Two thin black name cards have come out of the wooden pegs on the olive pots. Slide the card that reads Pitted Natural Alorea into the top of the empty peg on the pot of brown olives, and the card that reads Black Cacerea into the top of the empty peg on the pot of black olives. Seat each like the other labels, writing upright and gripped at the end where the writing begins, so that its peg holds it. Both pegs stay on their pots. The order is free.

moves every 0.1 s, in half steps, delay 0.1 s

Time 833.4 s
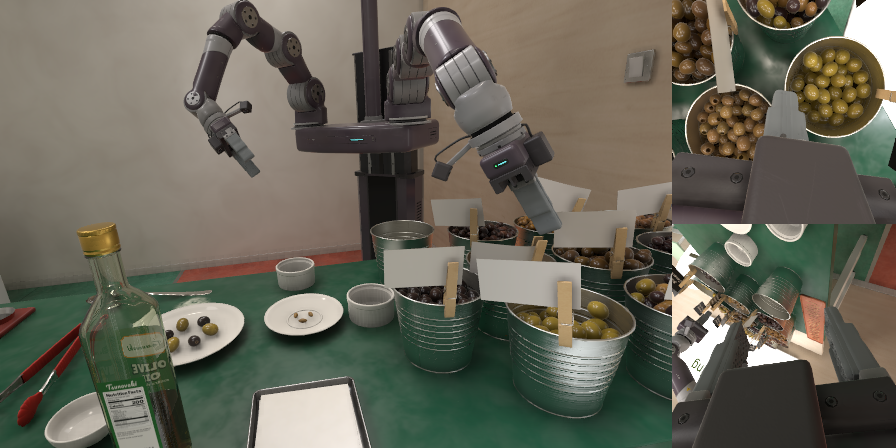C517 R446528479559568456493558581072e439434537 L572543369546587481445511417000e548469446

hold
L499498504
hold
hold
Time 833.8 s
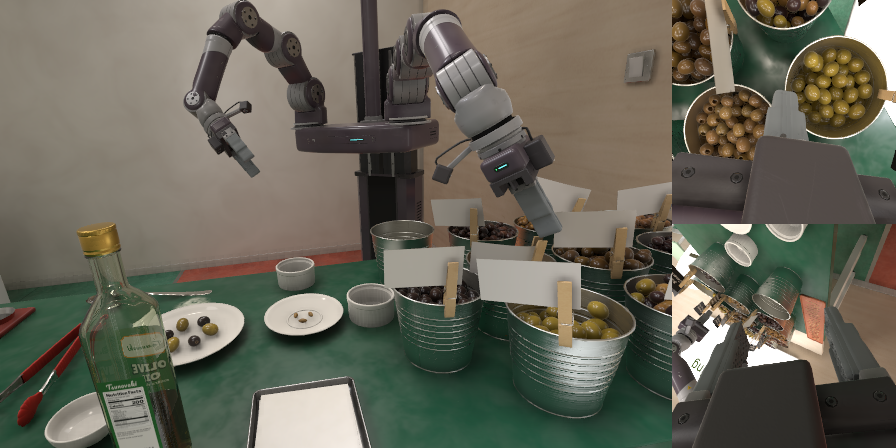C517 R446528479559568456494558581072e439434537 L572544369546587481445511417000e548469445

L500496503
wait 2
L499500504
L499502504
L499502504
L499500504
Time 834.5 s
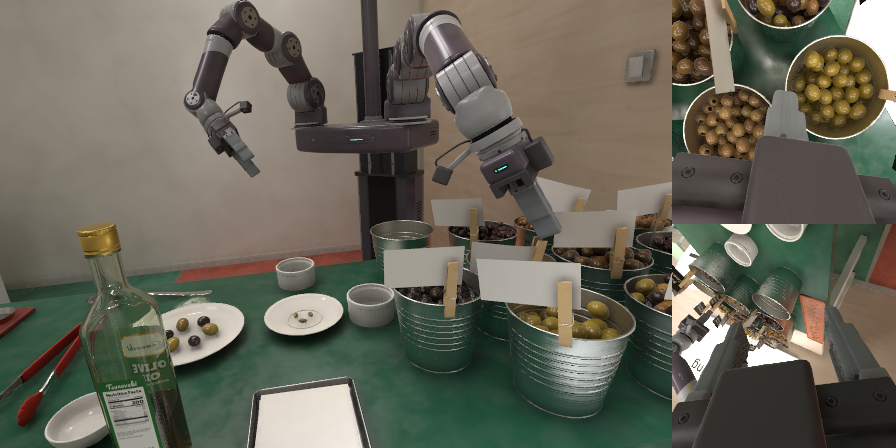C517 R446528479559568456494558581072e439434537 L572545370546587481445511417000e548470445

hold
L500498503
hold
hold
hold
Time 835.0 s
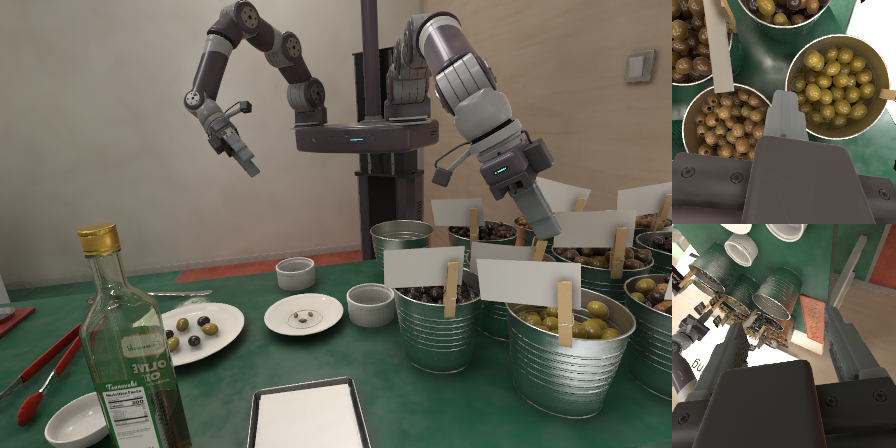C517 R446528479559568456494558581072e439434537 L572545370546587481445511417000e548470445

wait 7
L499500504
hold
hold
hold
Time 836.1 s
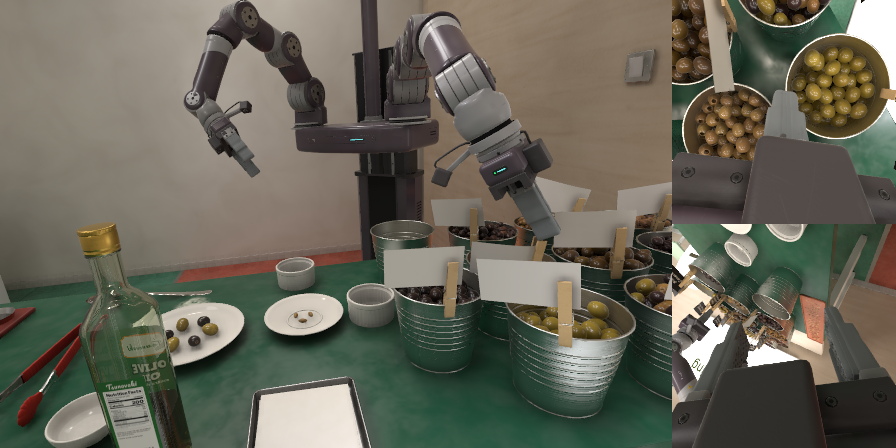C517 R446528479559568456494558581072e439434537 L572545370546587481445511417000e548470445

hold
hold
hold
hold
L499502504
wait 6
L499502504
hold
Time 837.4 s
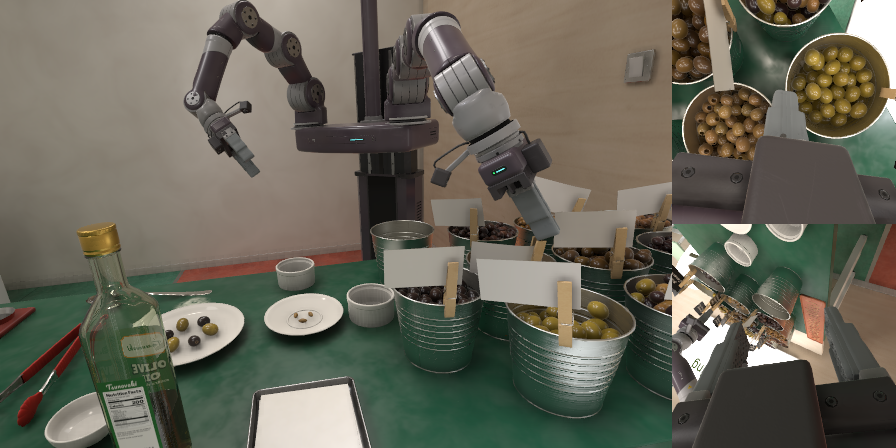C517 R446528479559568456494558581072e439434537 L572545370546587481445511417000e547470445

hold
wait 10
L500504503
hold
L500504506
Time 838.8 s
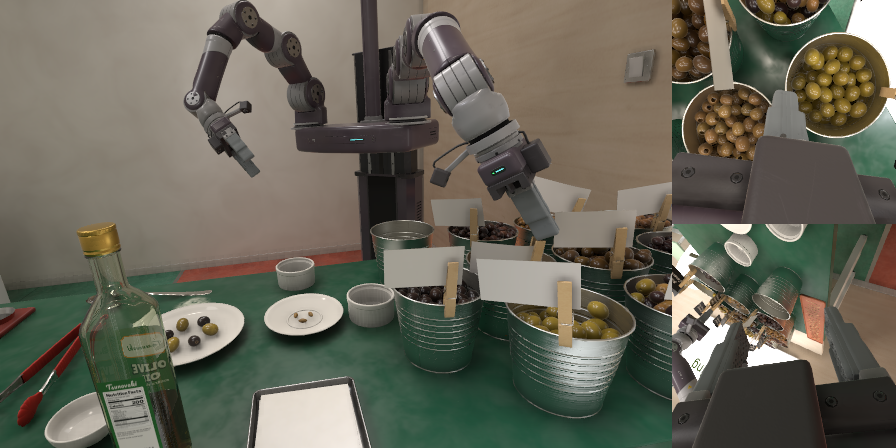C517 R446528479559568456494558581072e439434537 L571545370546587481445511417000e547470445

hold
hold
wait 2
L500506503
hold
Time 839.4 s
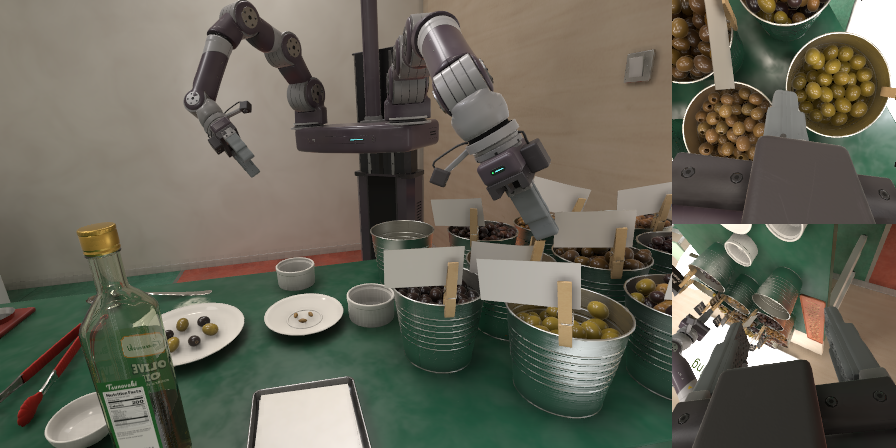C517 R446528479559568456494558581072e439434537 L571545370546586481445511417000e547469446

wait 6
L502506504
hold
hold
hold
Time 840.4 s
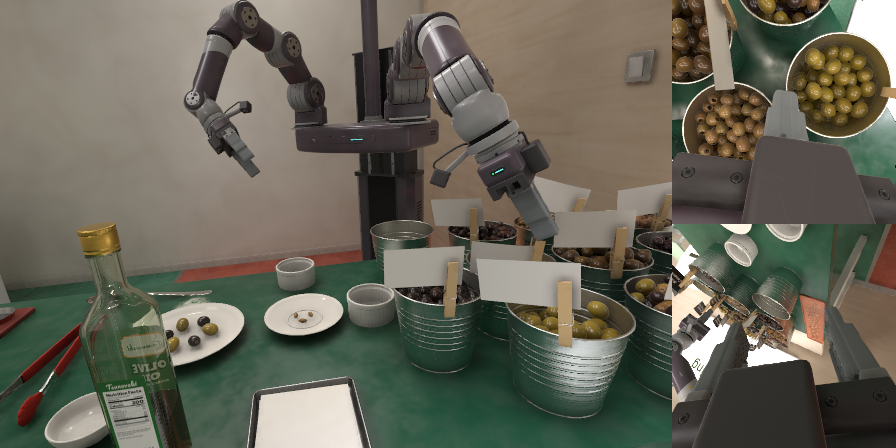C517 R446528480559568456494558581072e439434537 L571545370546586480445511417000e547470445

hold
hold
hold
L500508506
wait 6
L502508504
hold
hold
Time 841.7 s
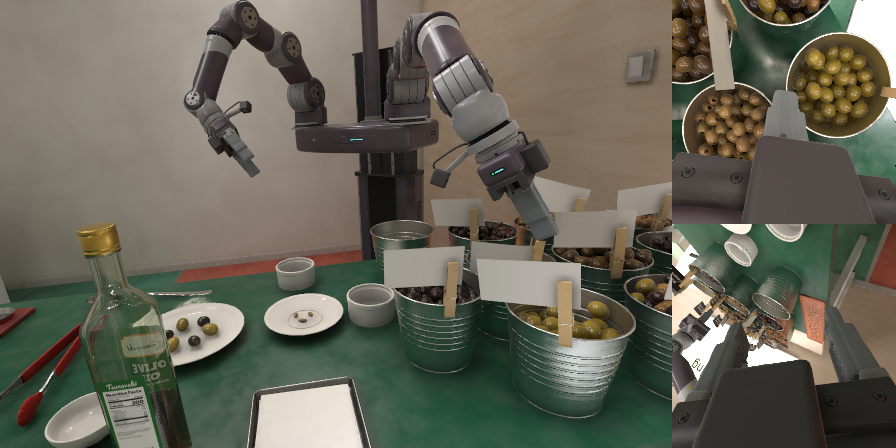C517 R446528480559568456494558581072e439434537 L572545370546586480445511417000e547469446

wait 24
L502508507
hold
hold
hold
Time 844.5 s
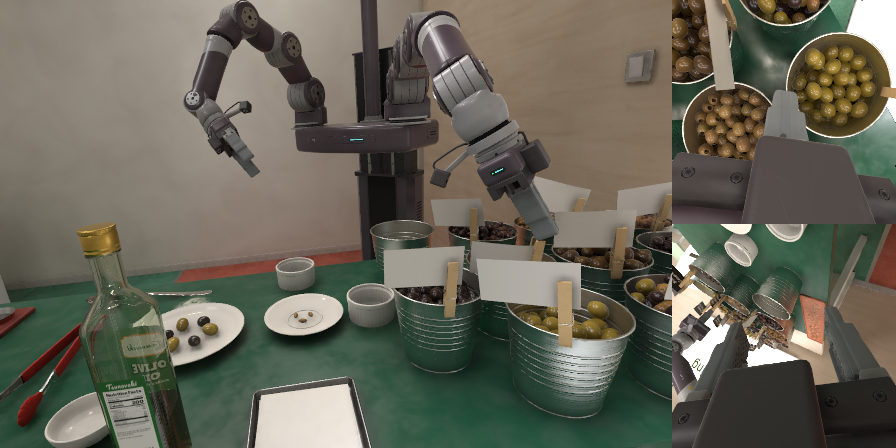C517 R446528479559568456494558581072e439434537 L572545370546586480445510417000e547469446

hold
hold
hold
L502506504
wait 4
L502504504
hold
hold
hold
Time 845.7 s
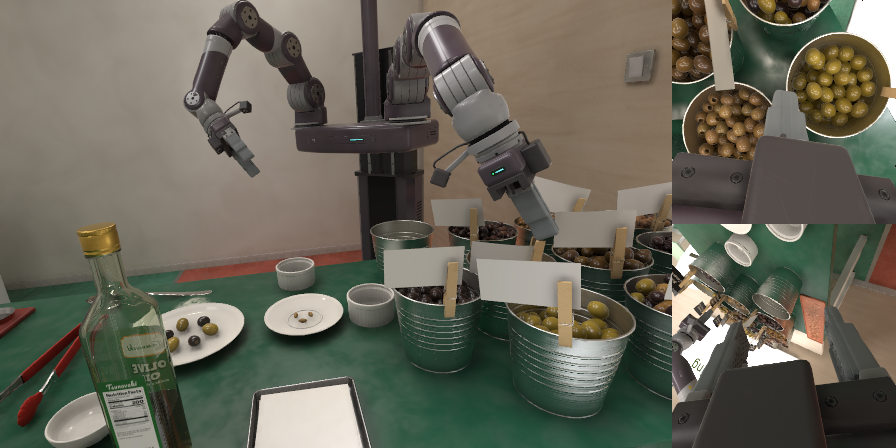C517 R446528479559568456494558581072e439434537 L572545370546587480445511417000e547469446

hold
L502502504
hold
L502500504
hold
hold
L500500503
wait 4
L500498503
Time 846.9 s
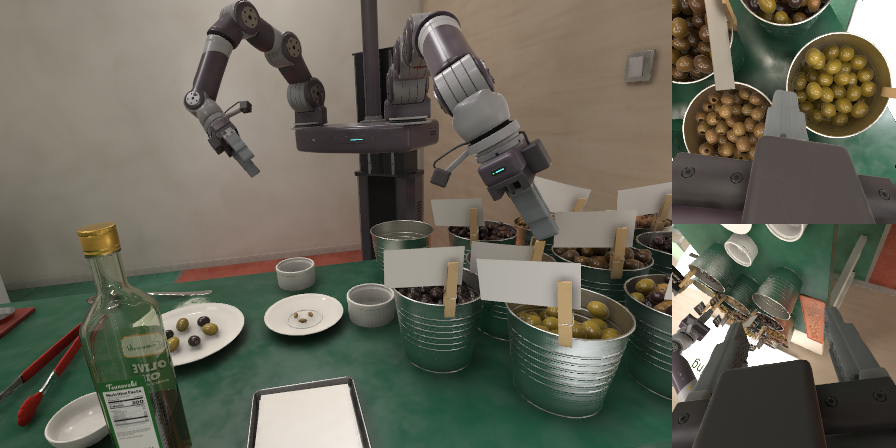C517 R446528479559568456494558581072e439434537 L572545370546587481445511417000e547469446

hold
hold
hold
hold
L500496503
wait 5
L500494503
L500492503
L500490503
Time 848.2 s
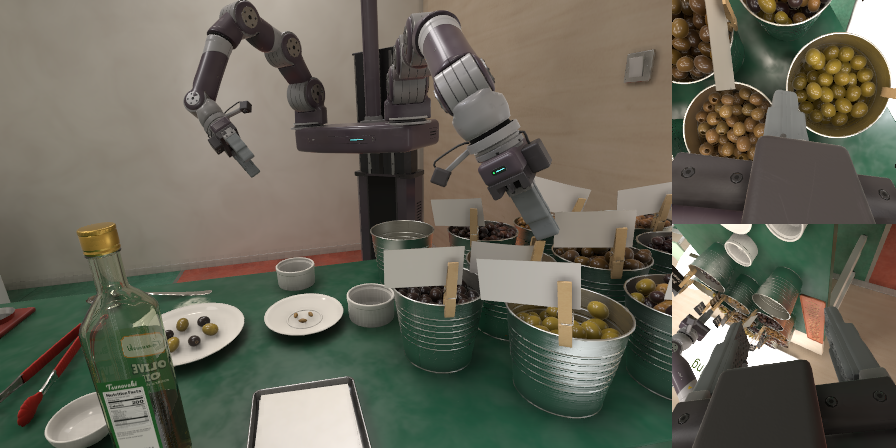C517 R446528479559568456494558581072e439434537 L572545370546587481445511417000e547469446

L500490503
hold
hold
hold
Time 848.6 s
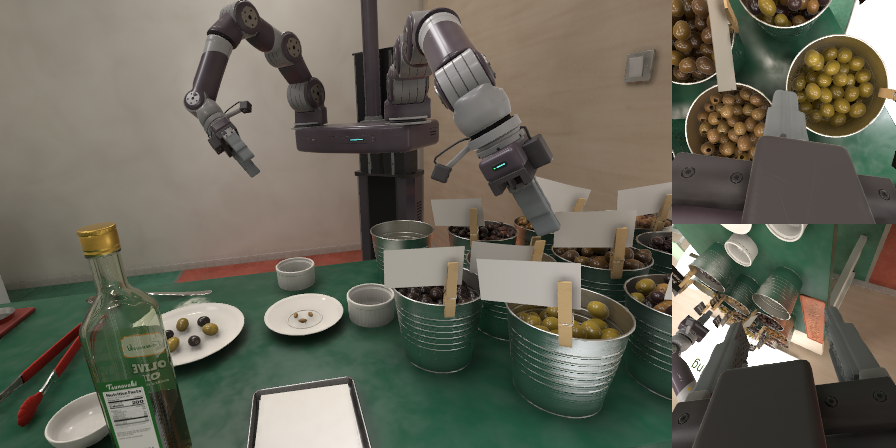C517 R446528479559568456494558581072e439434537 L572544370546587481445511417000e548468446

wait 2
L486494507500494497522
L475492510502486494500
L468494512504484493500
L463496512501484493500
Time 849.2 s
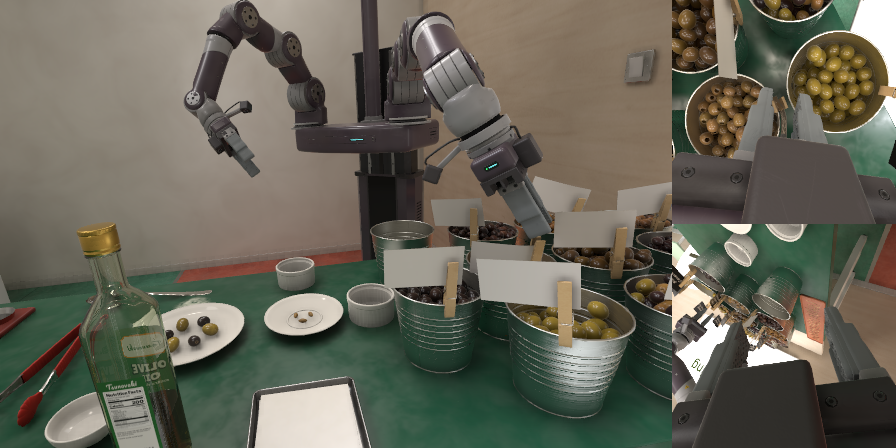C517 R446528479559568456494558581072e439434537 L568543371549586485451513414022e545471445

L461504514501490496500
L465510512
L481508510
L493500508
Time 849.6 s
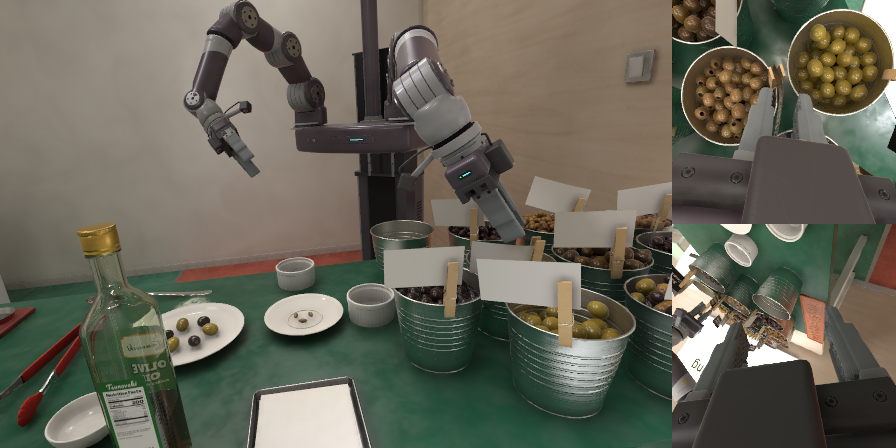C517 R446528479559568456494558581072e439434537 L561545373552585489456515411022e540476445

hold
hold
L498510506
L496522507
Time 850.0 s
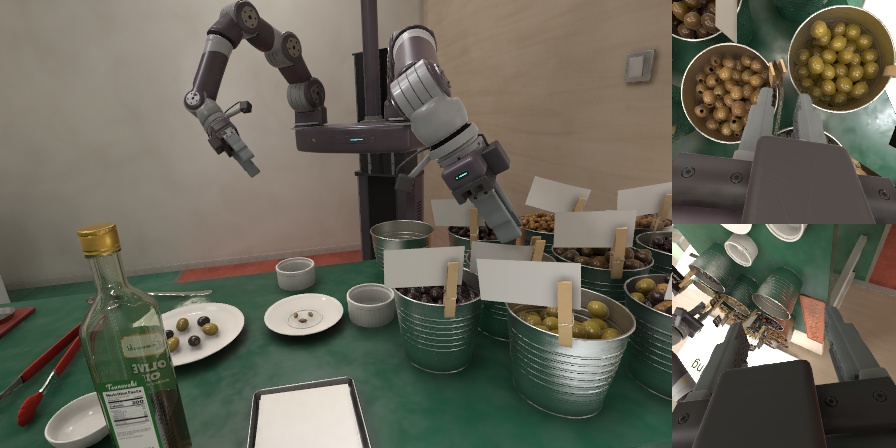C517 R446528479559568456494558581072e439434537 L560545373552585489456515411022e539476445

L496524507
L499522507
L501520508
L502518507
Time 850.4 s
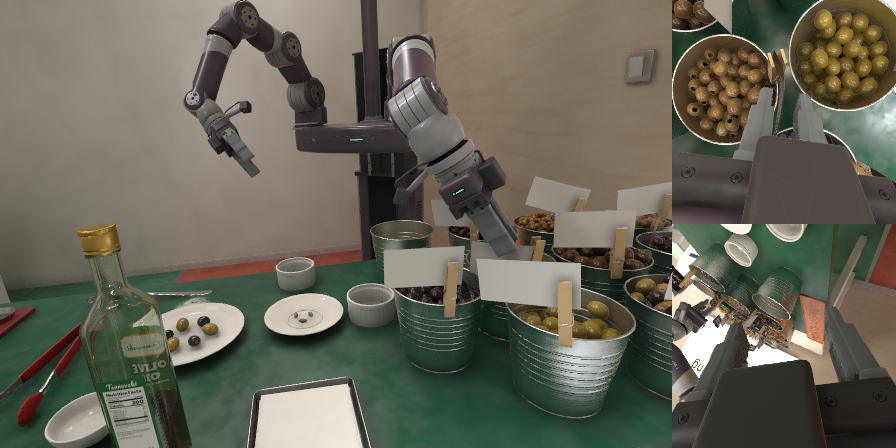C517 R446528479559568456494558581072e439434537 L560551374552585489456515411022e539479445

hold
hold
L499496504
hold
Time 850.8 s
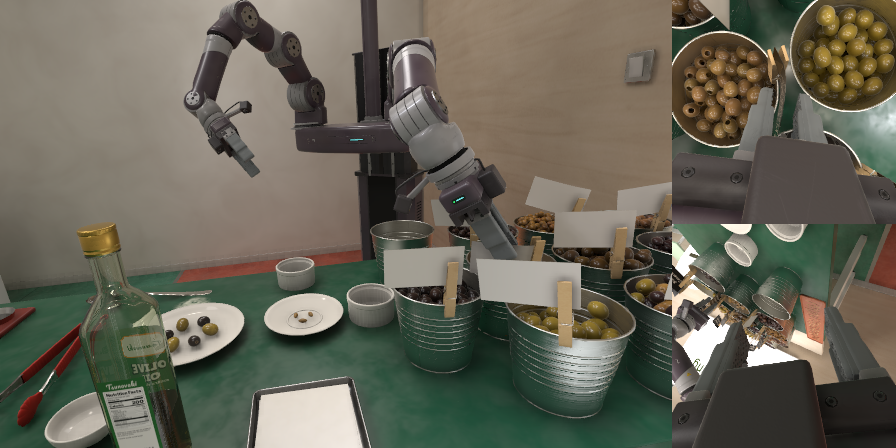C517 R446528479559568456494558581072e439434537 L560553374552585489456515411022e539480445

hold
hold
L502498504
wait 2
L500496506498500499478
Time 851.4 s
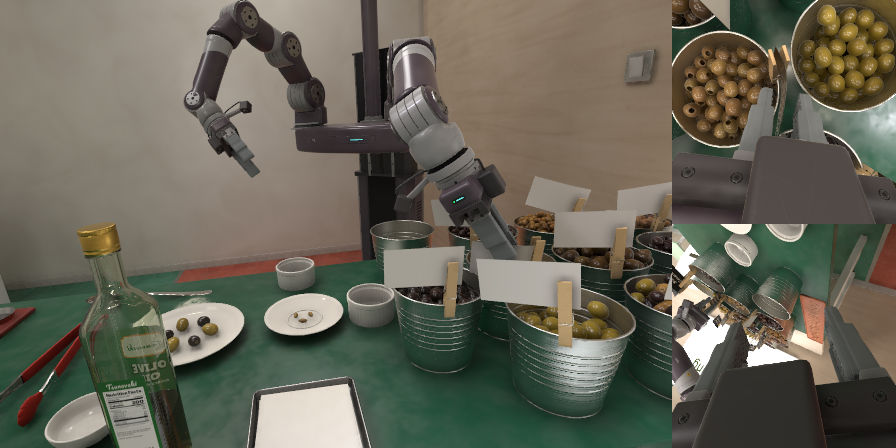C517 R446528479559568456494558581072e439434537 L560553374552585489456515411022e539480445

hold
hold
hold
hold
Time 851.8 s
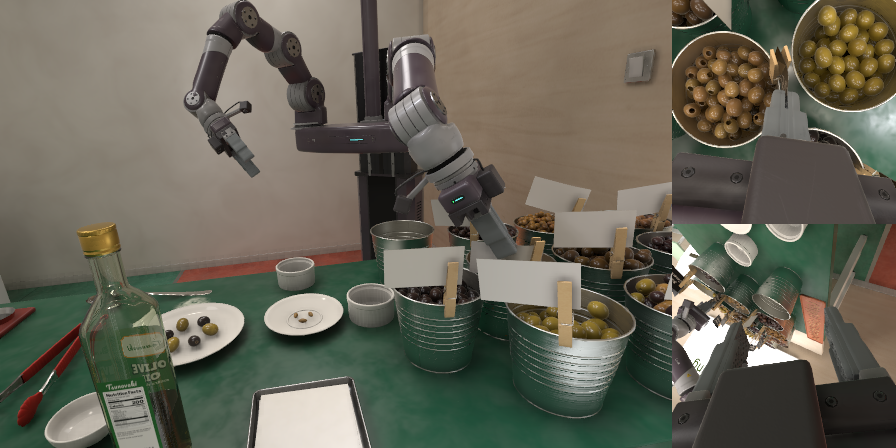C517 R446528479559568456494558581072e439434537 L560553374553584488456515411001e539479445

hold
hold
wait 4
L500494503
L500492503
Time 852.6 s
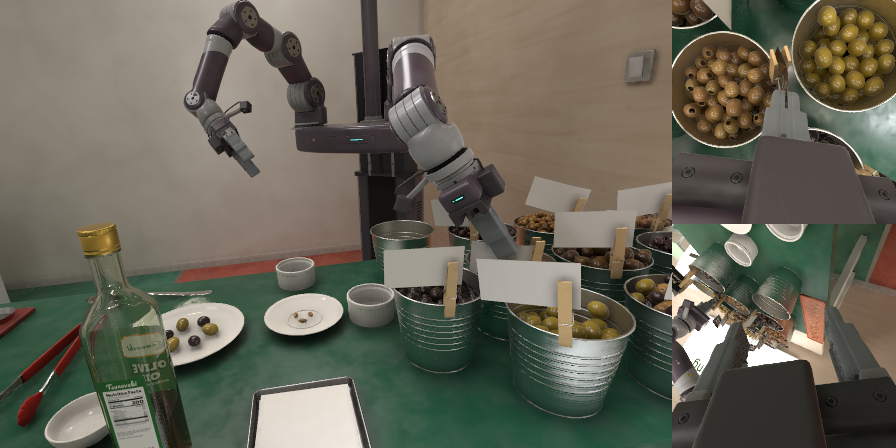C517 R446528479559568456494558581072e439434537 L560553374552584488456515411001e539479445

L502488501
L502486501
L500486503
L500488503
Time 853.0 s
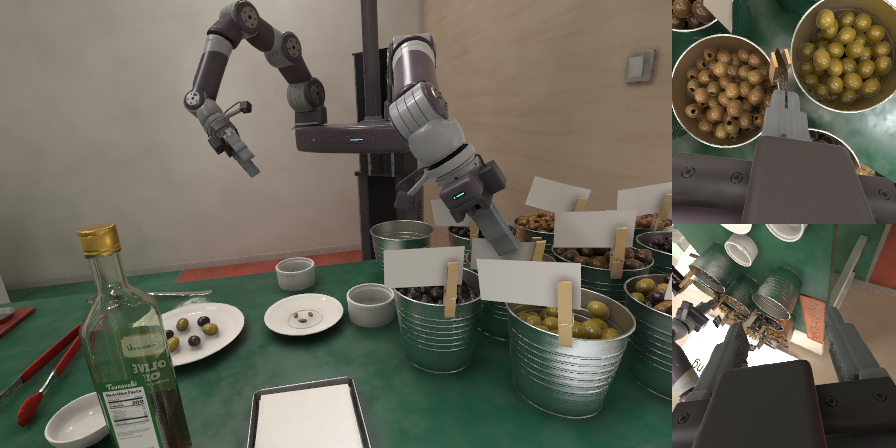C517 R446528479559568456494558581072e439434537 L560551374552584488456515411001e539478445

L500492503
hold
hold
hold
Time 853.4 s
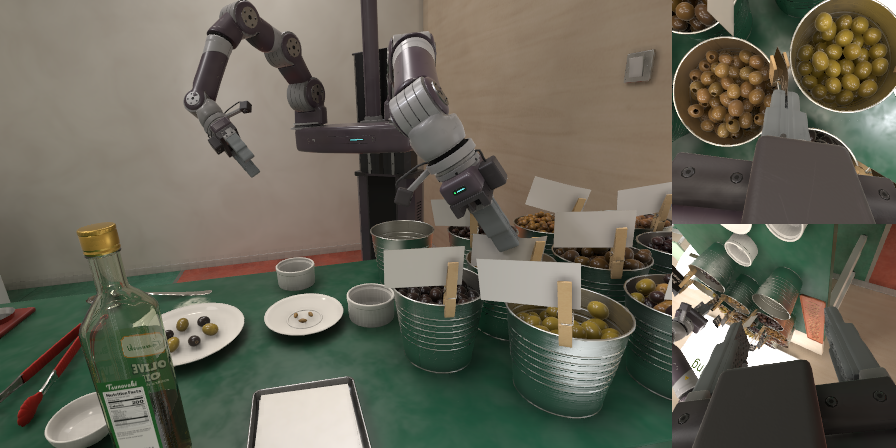C517 R446528479559568456494558581072e439434537 L560550374552584488456515411001e539477445

hold
L500496506500502503500
L500494506502504504500
L500494506502506504500
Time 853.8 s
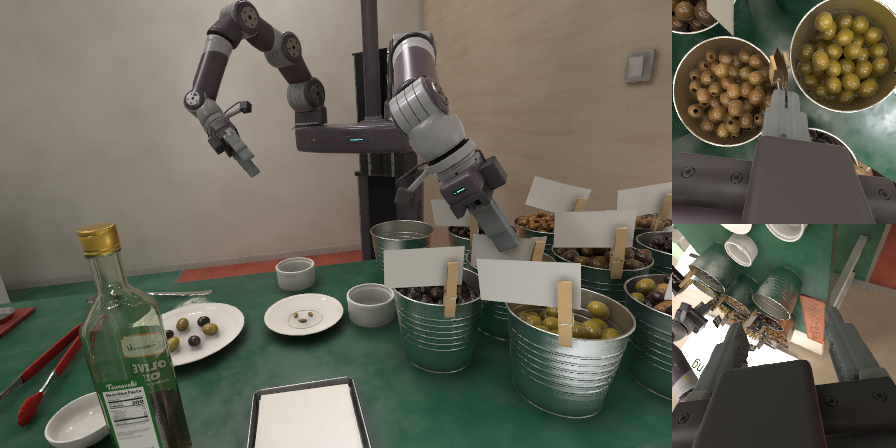C517 R446528479559568456494558581072e439434537 L560550374552585488456515412001e539477445

L499494504502506504500
hold
L500496503
hold
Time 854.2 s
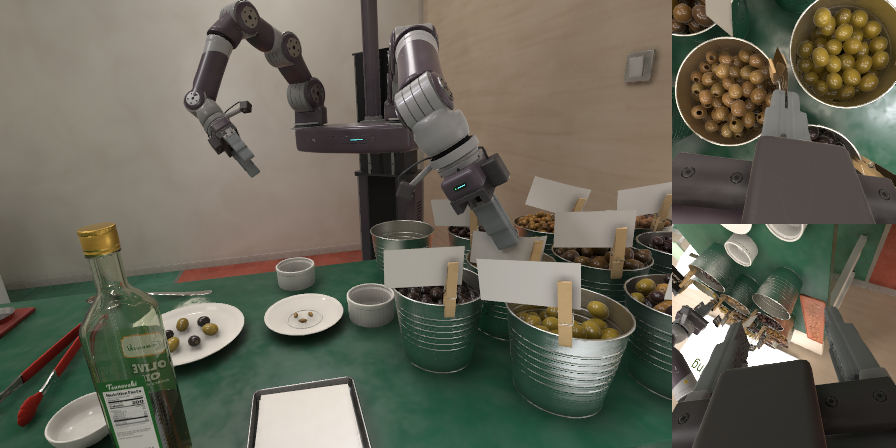C517 R446528479559568456494558581072e439434537 L560549374549586487452515413001e540474445

hold
hold
hold
L500496506500504500500
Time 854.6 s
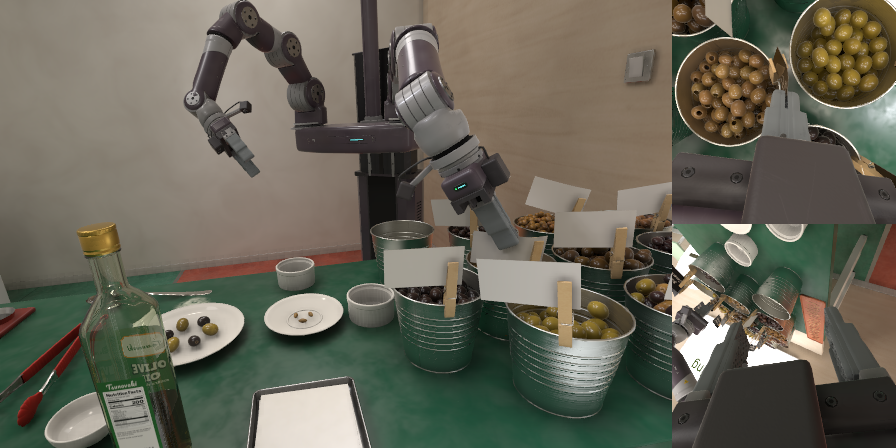C517 R446528479559568456494558581072e439434537 L560549374549586487452515413001e540474445

L500496506500508500500
L500496506502508501500
L500496506
L500498506500502500500
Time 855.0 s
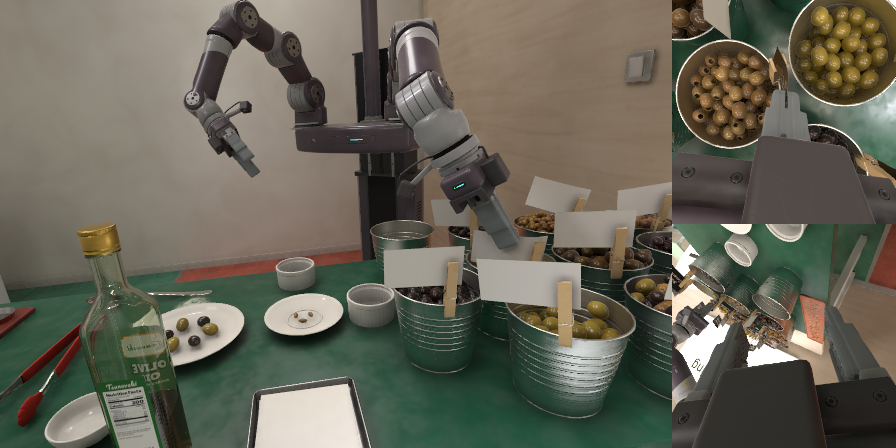C517 R446528479559568456494558581072e439434537 L560549374548586486448515416001e540471446

hold
hold
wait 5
L500494506
hold
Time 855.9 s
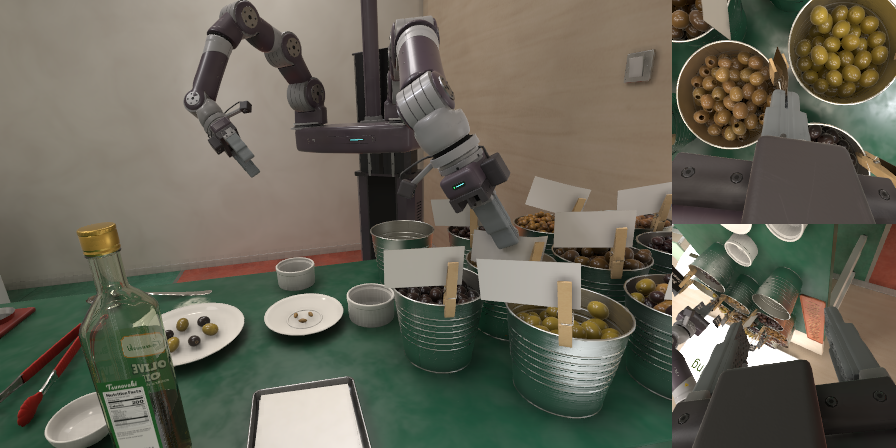C517 R446528479559568456494558581072e439434537 L560549375548586485448515416001e541471446

hold
hold
hold
hold
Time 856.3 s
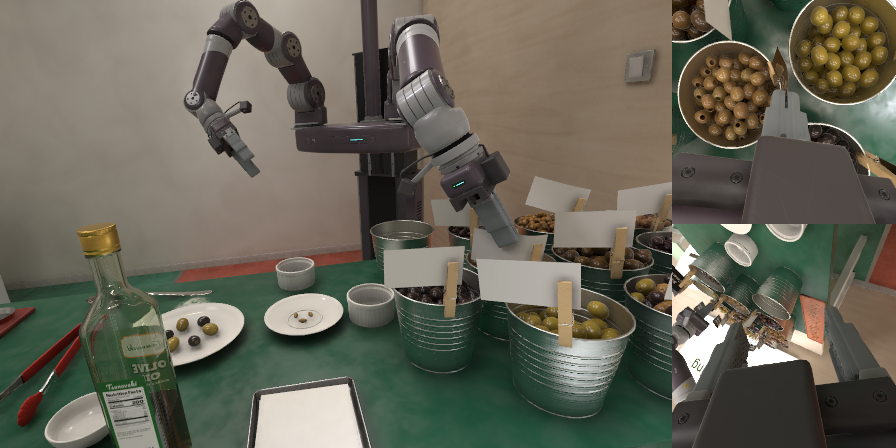C517 R446528479559568456494558581072e439434537 L561549375548586485448515416001e541470446

L499498504
L497498503500502497500
L495498503501502493500
L493498505501502490500
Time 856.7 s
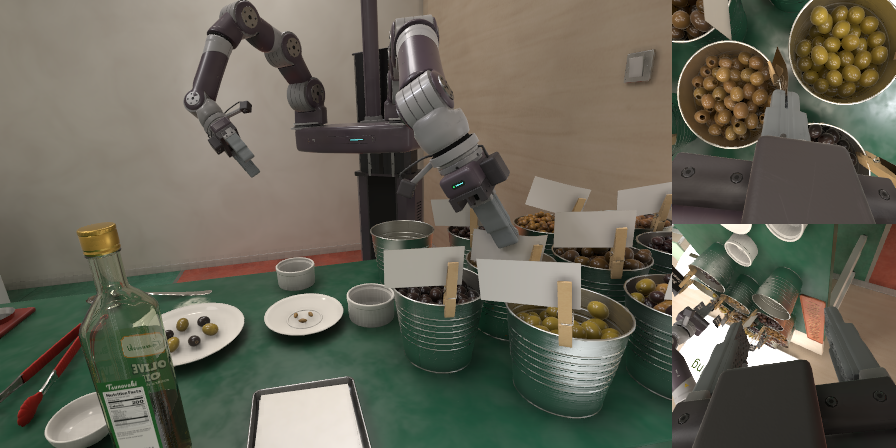C517 R446528479559568456493558581072e439434537 L560549375549586485447515416001e540470446

L493500505499502489500
L493500505499502489500
L493498505499504492500
L496496505499504492500
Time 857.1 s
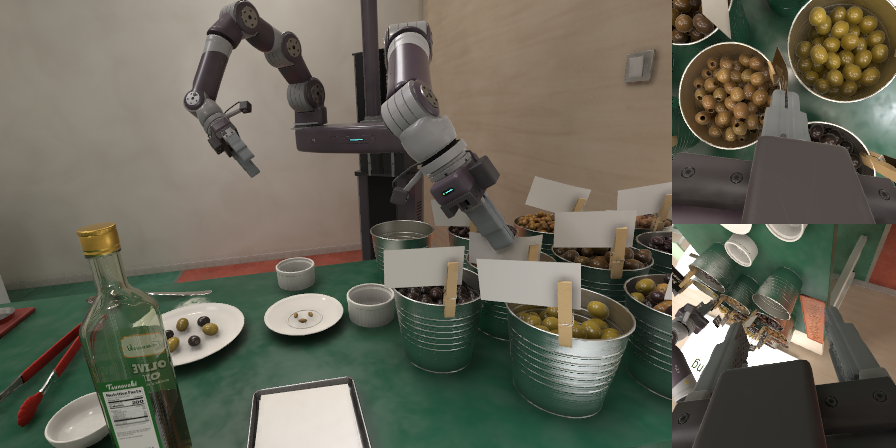C517 R446528479559568456494558581072e439434537 L559550375555582484447519417001e537473446

L496496505499502492500
L496496505499502492500
L496496505498504493500
L497494503
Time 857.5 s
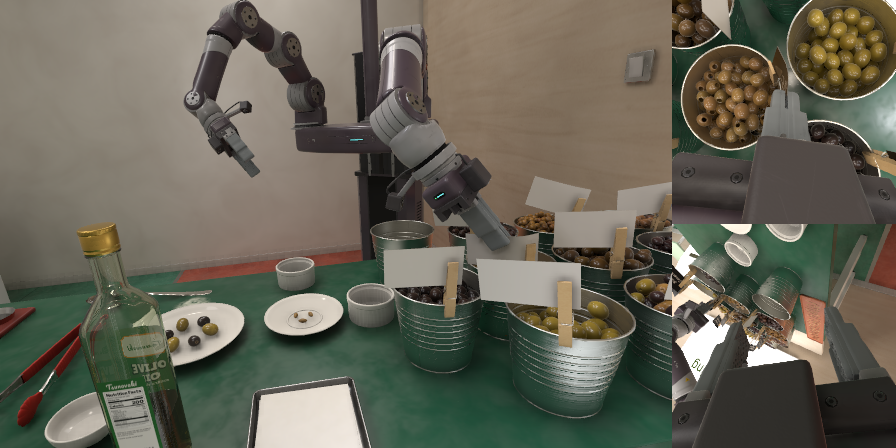C517 R446528479559568456494558581072e439434537 L558549375560578482447522418001e535474447

L500492503
L502492501501500498500
hold
L500494503500502500500
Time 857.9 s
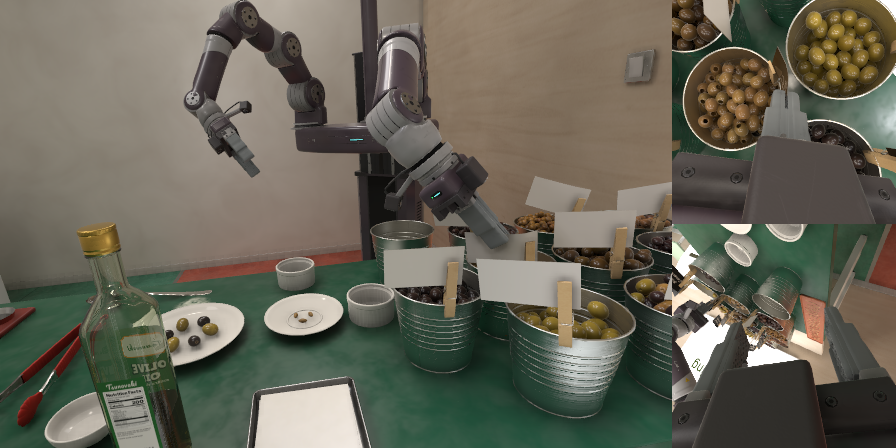C517 R446528479559568456494558581072e439434537 L558549375561577482446523419001e535474447

L500492503
L500490503
L499494504
L500494503
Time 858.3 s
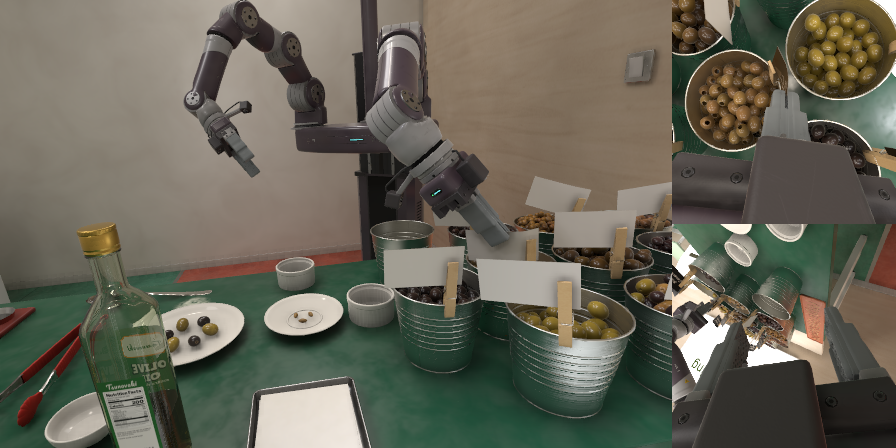C517 R446528479559568456494558581072e439434537 L558548375561577481445523420001e535473447

L500494503
hold
hold
hold
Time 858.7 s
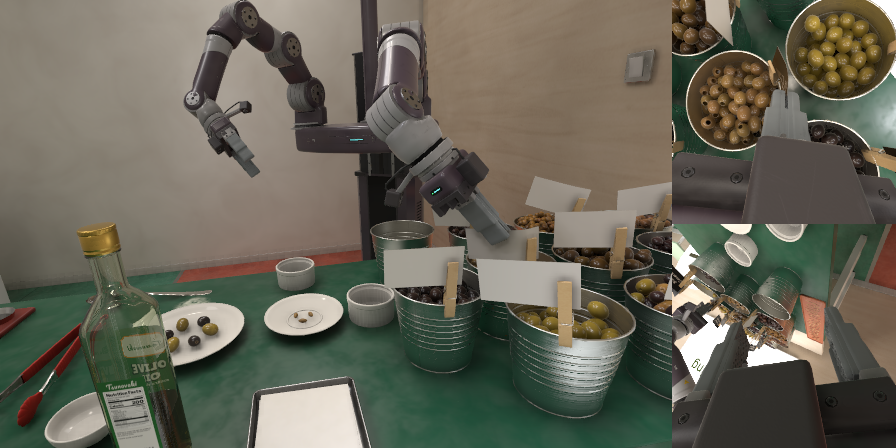C517 R446528479559568456494558581072e439434537 L558547375561577481445523420001e535472447

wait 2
L502496504500500503500
L503494503500500506500
L504492501501500508500
L503494503501500508500
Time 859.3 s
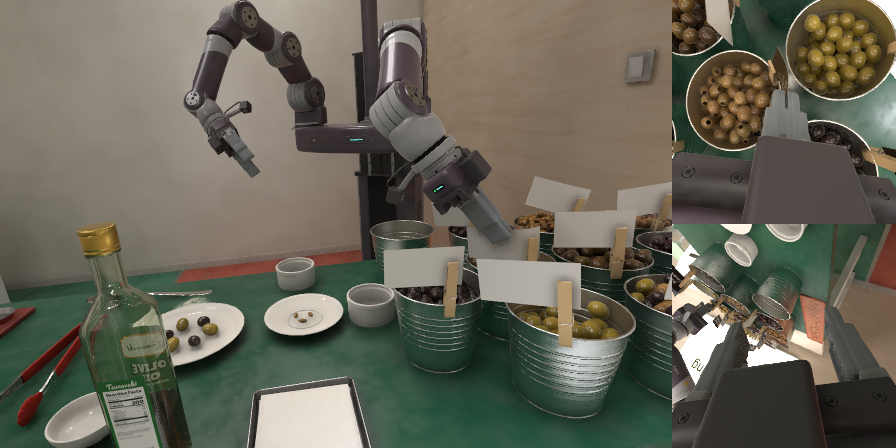C517 R446528479559568456494558581072e439434537 L558547375558579481445522420001e535471447

L505494504502500507500
L506496502502498507500
L504494501501498508500
L503494503501498508500
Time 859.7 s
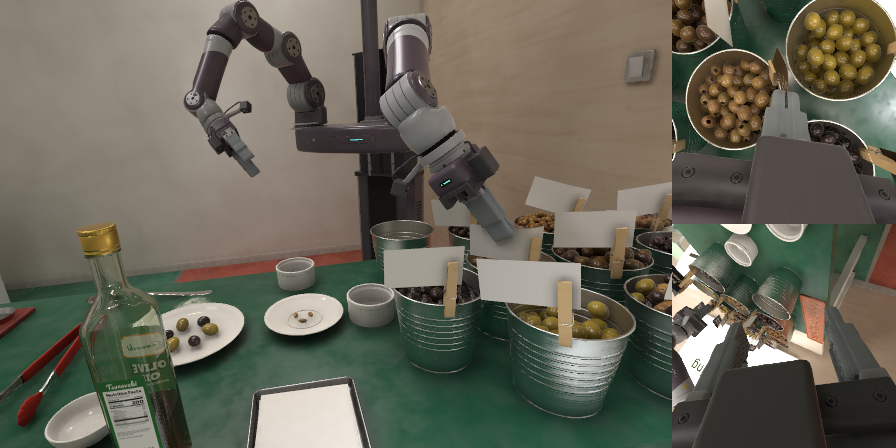C517 R446528479559568456494558581072e439434537 L559546375554582482444520420001e538469447

L503494503502500507500
L506494502502500507500
L506494502501498508500
L505496504501498508500
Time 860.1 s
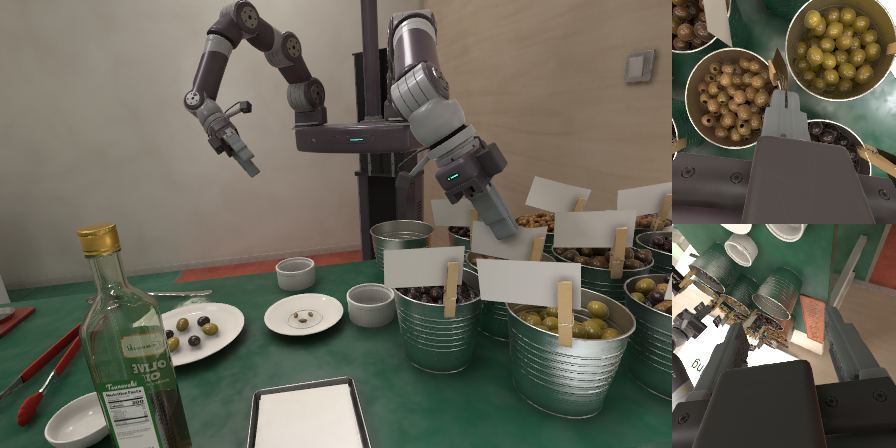C517 R446528479559568456494558581072e439434537 L560545374549586483443517420001e540468447

L503496503
hold
hold
L499498504
hold
